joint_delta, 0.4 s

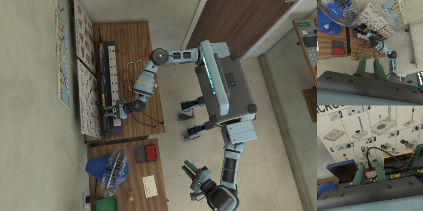R joints 128 10 -113 76 26 -64 -78, 761 -56 139, 94 -10 -33, -10 -99 0, 28. L joints 108 65 -15 99 121 -99 -140, 430 345 430, 39 -75 -53, -35 -66 67, 22. Torso joints 356. Base. Camera 669 304 1436, -17 -25 -95, -97 22 11

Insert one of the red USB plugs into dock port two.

R548547521700524359535500
